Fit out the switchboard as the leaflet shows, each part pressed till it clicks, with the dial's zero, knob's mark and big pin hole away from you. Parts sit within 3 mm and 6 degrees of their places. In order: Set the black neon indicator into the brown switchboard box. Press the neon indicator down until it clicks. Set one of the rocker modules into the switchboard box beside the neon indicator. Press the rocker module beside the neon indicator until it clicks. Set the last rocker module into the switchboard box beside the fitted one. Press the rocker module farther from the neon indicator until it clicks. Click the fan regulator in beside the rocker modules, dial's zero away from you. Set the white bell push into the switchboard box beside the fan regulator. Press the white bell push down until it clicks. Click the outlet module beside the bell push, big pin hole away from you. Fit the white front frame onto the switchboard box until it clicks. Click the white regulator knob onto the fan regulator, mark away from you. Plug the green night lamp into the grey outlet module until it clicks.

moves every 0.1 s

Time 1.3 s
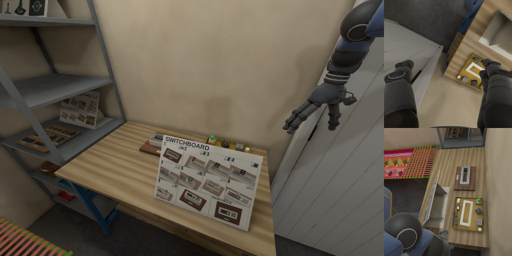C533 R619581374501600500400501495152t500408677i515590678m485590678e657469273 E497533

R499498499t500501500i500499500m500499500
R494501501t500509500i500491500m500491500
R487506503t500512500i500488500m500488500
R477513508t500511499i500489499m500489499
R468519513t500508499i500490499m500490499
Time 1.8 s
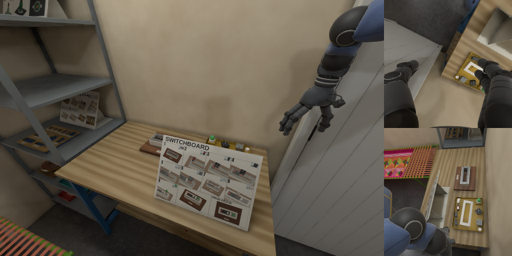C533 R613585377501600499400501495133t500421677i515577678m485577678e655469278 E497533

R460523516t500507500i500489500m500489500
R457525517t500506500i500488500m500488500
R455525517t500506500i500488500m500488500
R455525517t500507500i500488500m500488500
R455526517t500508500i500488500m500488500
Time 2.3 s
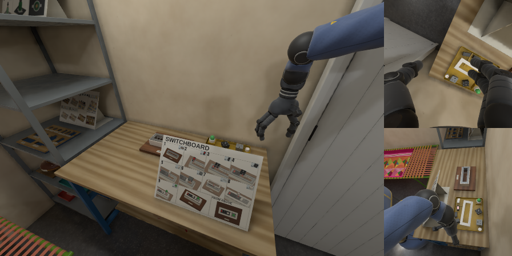C533 R591599387502600499400502495105t500431677i515559678m485559678e644469298 E497533

R456526517t500508500i500488500m500488500
R456526518t500509500i500488500m500488500
R455526518t500509500i500488500m500488500
R456525518t500510500i500488500m500488500
R457525517t500510500i500495500m500495500e486526538
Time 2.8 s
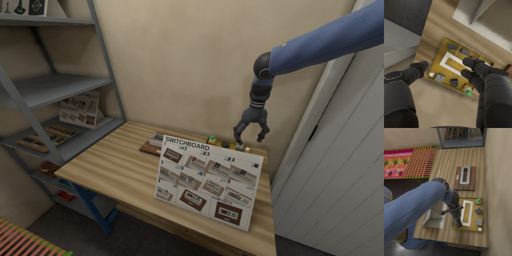C533 R568614396502600499400502495073t500445677i515541678m485541678e629473319 E497533

R458524517t500510500i500495500m500495500e498542540
R460525516t500512500i500496500m500496500e496543539
R465521514501500501500t500512500e491533532
R473515510t500506499i500494499m500494499e494527523
R483507505t500502500i500499500m500499500e501522514
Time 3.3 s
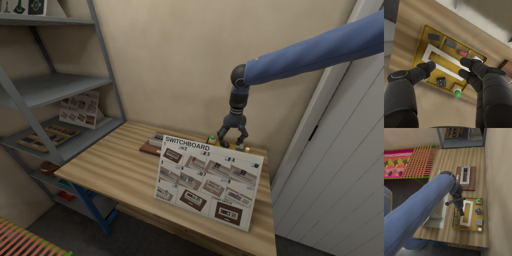C533 R551625404501600499400501495053t500460676i515535678m485535678e624490336 E497533

R493502501t500506499i500496499m500496499
Rt500502500i500502500m500502500
hold
hold
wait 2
R499498498
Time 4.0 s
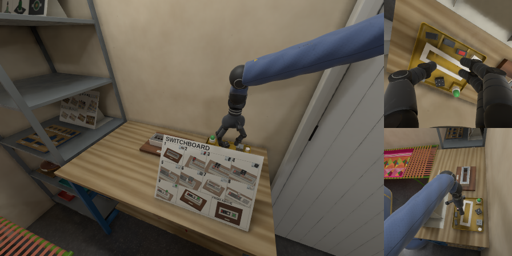C533 R550625404500600500400500495052t500462676i515537678m485537678e625492338 E497533

R498497498
hold
hold
hold
R500499498
R502499498500501500500 B500500502
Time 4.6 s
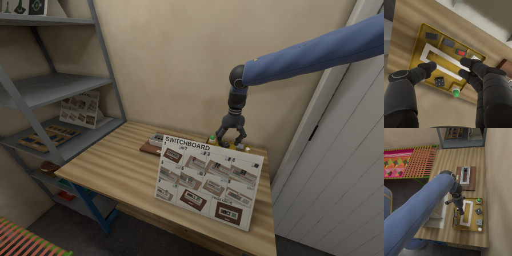C533 R550625404500600500400500495052t500462676i515537678m485537678e625492338 E497533

R505498498 B500500504
R507498497500501500500 B500500506
R509499496500502500500 B500500507
R511499495 B500500509
R514498495500502500500 B500500511
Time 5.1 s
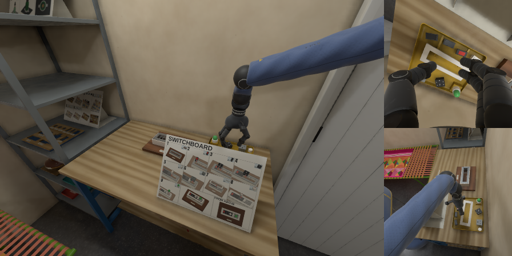C533 R554625402500600500400500498052t500462676i515537678m485537678e628493336 E497533

R516498494500503500500 B500500513
R518498493500503500500 B500500515
R520499492500503500500 B500500517
R522499491500503499500 B500500518
R524498490500504499500e521507487 B500500519
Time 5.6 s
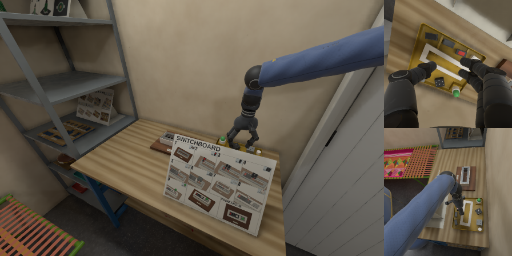C533 R564625399500600500400500503052t500462676i515537678m485537678e636493330 E497533

R525498490500504500500 B500500520
R526499489500504500500 B500500521
R526499487500504499500 B500500523
R527498486500505499500 B500500523
R528498486500505500500 B500500524
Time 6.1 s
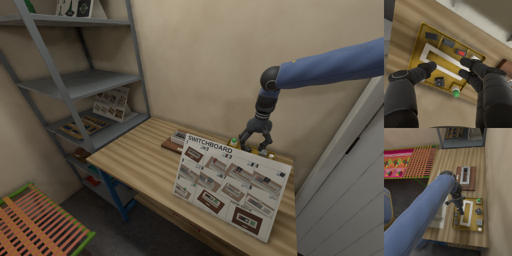C533 R579625393500600500401500511052t500462676i515537678m485537678e648496320 E497533

R529499485500505500500 B500500524
R529499485500505499500 B500500525
R528498484500505499500e523511479 B500500525
R527498483500505499500 B500500525
R528499483500505500500 B500500525
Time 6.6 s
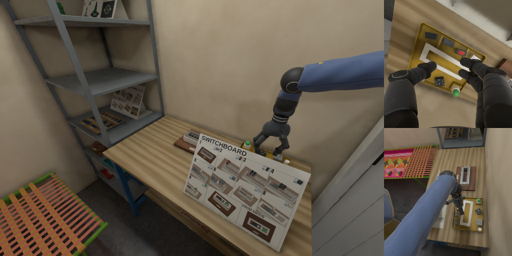C533 R594625386500600501402500520052t500462676i515537678m485537678e661500308 E497533

R527499483499505500500 B500500524
R527498482499505499500 B500500524
R525498482500504499500 B500500523
R524498483500504499500 B500500522
R523499483500504500500 B500500522
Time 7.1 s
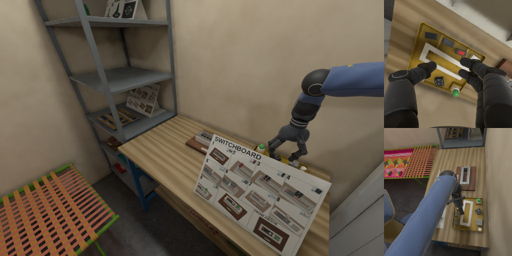C533 R609625377500600500404500528052t500462676i515537678m485537678e671505294 E497533

R521499483500504500500e518518478 B500500521
R520499484499504499500 B500500520
R518499485499504499500 B500500518
R516498486500503499500 B500500517
R515498486500503500500 B500500515
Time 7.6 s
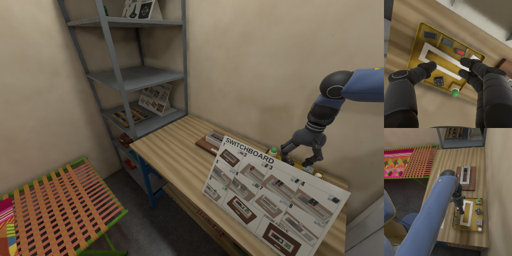C533 R619625369500600500406500535052t500462676i515537678m485537678e679512283 E497533

R513498487500503500500 B500500514
R511499489 B500500512
R509498491500502499500 B500500510
R507499493 B500500508
R505499494 B500500506
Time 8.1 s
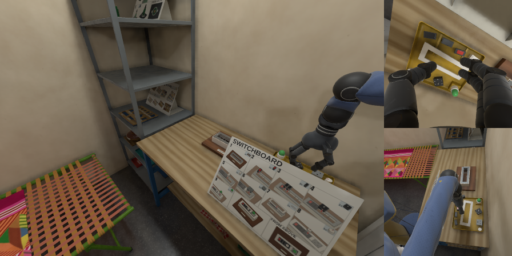C533 R625625364500600501408500539052t500462676i515537678m485537678e683517276 E497533

R503498495499501500500 B500500504
R501498497
hold
R499499499
hold
hold
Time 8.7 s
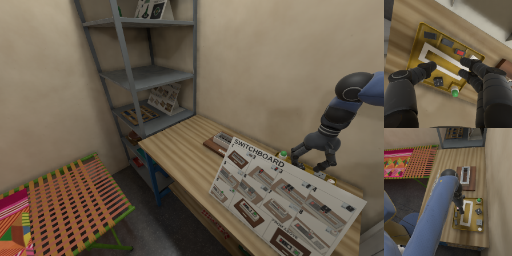C533 R626625363500600500408500539052t500462676i515537678m485537678e684518275 E497533

Re499496499
Re496487499
Re494481499
Re492478500
R498498499e490475500
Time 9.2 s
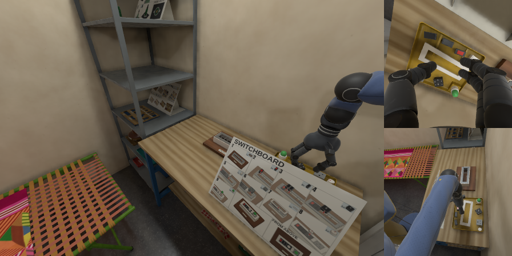C533 R626625363500600499408500539052t500462676i515537678m485537678e681510275 E497533

Re489474500
R499498499e488474501
Re487473501
Re485472502
Re484472502
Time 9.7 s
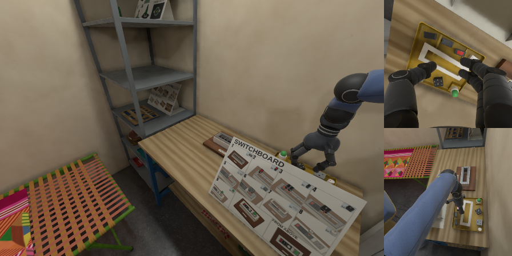C533 R626625363500600499408500540052t500462676i515537678m485537678e673494276 E497533

Re487480503
hold
hold
hold
hold
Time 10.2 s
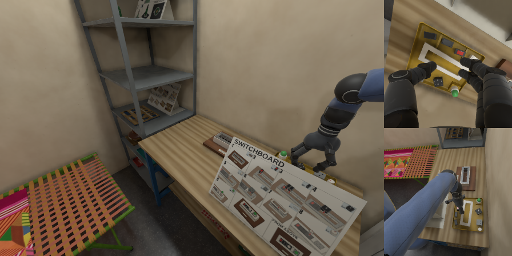C533 R626625363500600499408500540052t500462676i515537678m485537678e670488276 E497533

R499498498 B500500501
R500498497 B500500502
R502499496 B500500503
R504499495500501500500 B500500504
R505498495 B500500505
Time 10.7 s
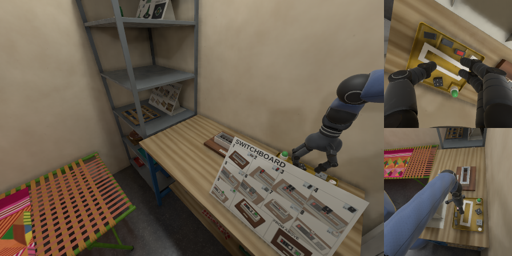C533 R628625362500600500408500540052t500462676i515537678m485537678e671489275 E497533

R506498494500501500500 B500500506
R506498492500502500500 B500500507
R507499491 B500500508
R509498490500502499500 B500500509
R510498490500502499500 B500500511
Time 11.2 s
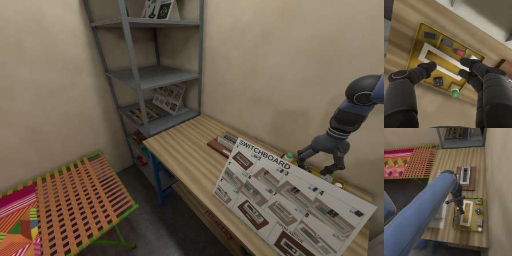C533 R632625359500600500410500543052t500462676i515537678m485537678e674491269 E497533

R510498488500502500500 B500500512
R510499487500503500500 B500500512
R511499486500503500500 B500500512
R512498486500503499500 B500500513
R513498485500503499500 B500500515
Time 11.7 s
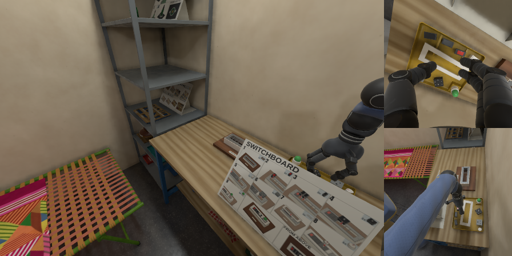C533 R638625352499600500412499547052t500462676i515537678m485537678e678494260 E497533

R513499484499503499500 B500500515
R514499484499503500500e505504483 B500500515
R514498483500503500500 B500500516
R514498482500503500500 B500500517
R513498482500503499500 B500500517
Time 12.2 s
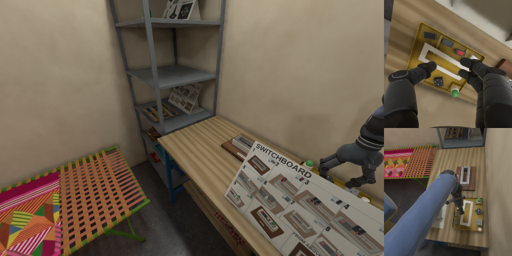C533 R646625344499600500415499552052t500462676i515537678m485537678e680496249 E497533

R514499482500503499500 B500500517
R514499481500504500500 B500500517
R513498481499504500500 B500500517
R513498481499503499500 B500500517
R513498481500503499500 B500500517
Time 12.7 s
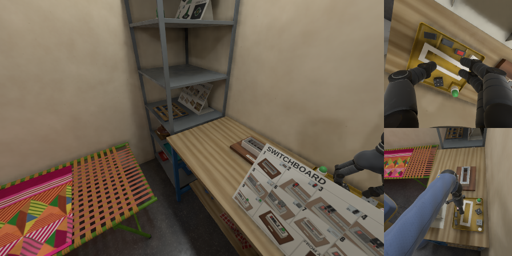C533 R654625334500600500418500557052t500462676i515537678m485537678e680495239 E497533

R513498480500503500500 B500500517
R513498480500504500500 B500500517
R513499481500504500500 B500500516
R512498481500503500500 B500500516
R511498481500503499500 B500500516
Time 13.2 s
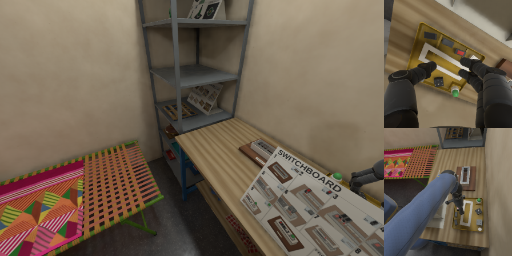C533 R661625325499600500422499562052t500462676i515537678m485537678e678491227 E497533

R510498481500503499500 B500500516
R510498482500503500500 B500500515
R509499483499503500500 B500500514
R509499483 B500500513
R508499484500502500500 B500500512
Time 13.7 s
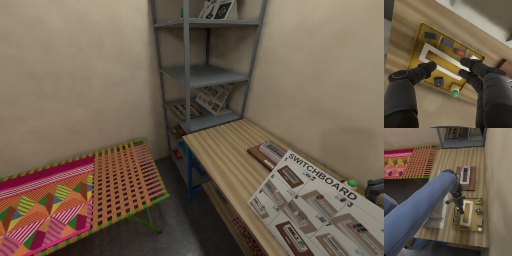C533 R667625316500600499425500566052t500462676i515537678m485537678e675488220 E497533

R507498486500503500500 B500500512
R506498486 B500500512
R505498487500502500500 B500500510
R505498489500502500500 B500500509
R505498489500502500500 B500500508
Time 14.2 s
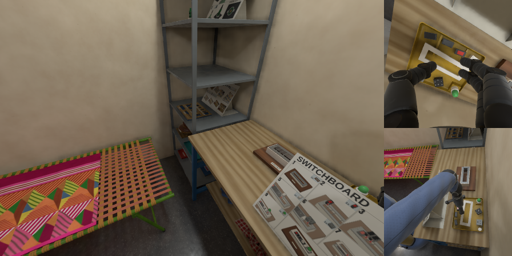C533 R670625309499600500428500569052t500462676i515537678m485537678e673485214 E497533

R504498491 B500500507
R503498492500501499500 B500500506
R502499494 B500500505
R501499495500501500500 B500500504
R500498496
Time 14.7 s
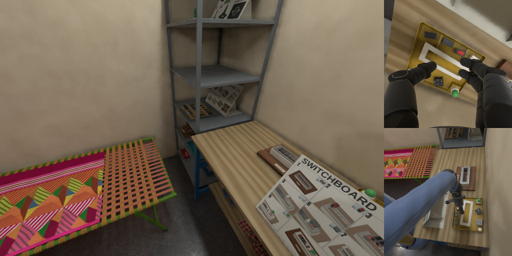C533 R672625306500600499429500571052t500462676i515537678m485537678e672484211 E497533

hold
hold
R499499499
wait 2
E499500
E485501
E459502
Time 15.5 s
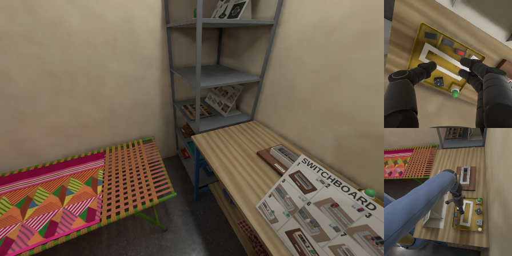C533 R671625307500600499429500570052t500462676i515537678m485537678e672484212 E496533

E424504
E393506
E371507
E362508
E369508
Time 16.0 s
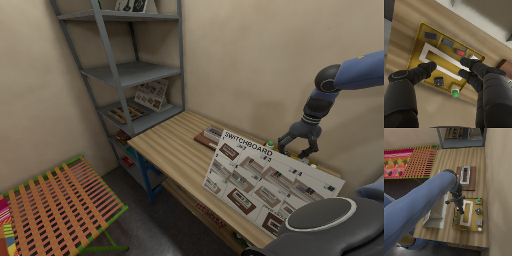C535 R607624384500600499403500524052t500462676i515537678m485537678e656483303 E466535

E391506
E425504
hold
hold
hold
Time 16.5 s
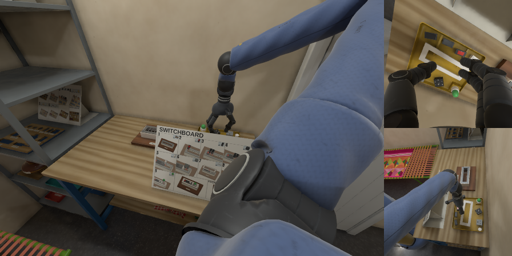C536 R538624414500600499401500484052t500462676i515537678m485537678e614483358 E443536

hold
hold
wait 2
R495506497500503500500t500508500i500492500m500492500
R490514495500507500500t500502500i500499500m500499500
R483525493500513500500t500511498i500492499m500492499
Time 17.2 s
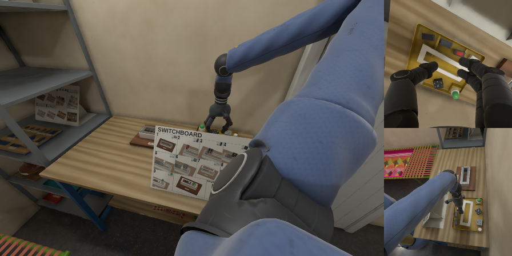C536 R535627414500600499401500488043t500467676i515533678m485533678e613485362 E442536

R479530492501518500500t500504500i500496500m500496500
R479529492501516500500
R484521493501511500500t500502501i500497501m500497501
R489514494t500500501i500500501m500500501
R493509495500502501500t500511497i500492498m500492498
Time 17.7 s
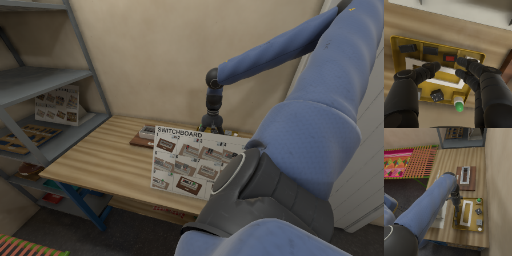C536 R526641410501600500401501511034t500472676i515528678m485528678e610497373 E442536

R497504497t500501500i500497500m500497500
R499501498t500507498i500494499m500494499
Rt500496502i500501501m500501501
hold
R500499499
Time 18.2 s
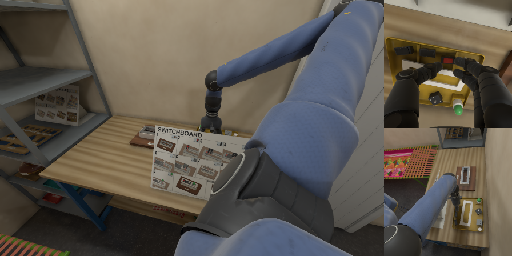C536 R525642410500600500401500512027t500475676i515524678m485524678e610498374 E442536

R500504499
R500511499
R500515499
R500516499
R500513498
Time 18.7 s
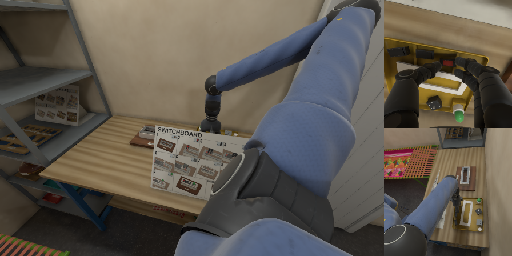C536 R525648410500600499401500512029t500473677i515525678m485525678e609502377 E442536

R500509498
R500503498
R501500498m500501500
R502500501i500501500
R504500504
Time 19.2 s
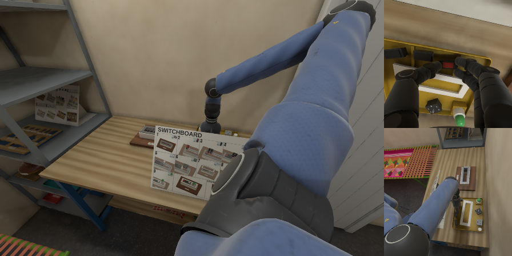C536 R525651411500600500401500512029t500473677i515525678m485525678e609503378 E442536

R505500505
R505500504t500499500
R503500503i500500501
R502499501
R501497499
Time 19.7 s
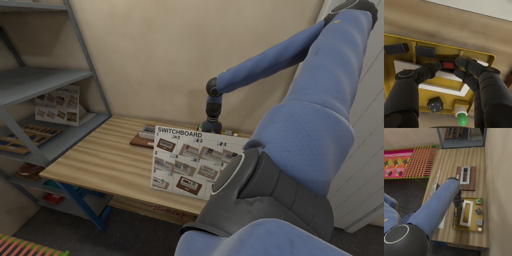C536 R527651413499600499401499512030t500473677i515526678m485526678e609503378 E442536

R501495499t500495500i500505501m500505501
R500495499t500489500i500513500m500511500
Ri500510500
Ri500506499
hold
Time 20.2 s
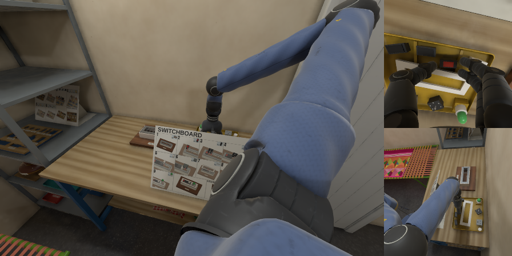C536 R527650413500600500401500512051t500462677i515536678m485536678e609502377 E442536

hold
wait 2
R500502498
R500505498501501500500
R499506499
R499505499
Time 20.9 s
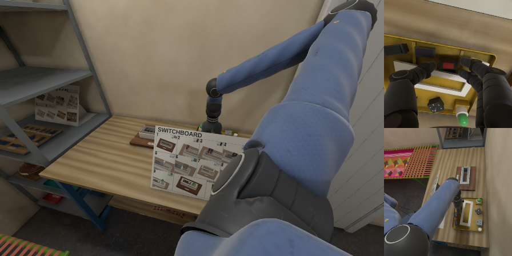C536 R526652413500600500401500513052t500462677i515536678m485537678e609503378 E442536

R500503498
hold
R500498499500500500500
Rt500504500i500496500m500496500
R500498499t500505500i500495500m500495500
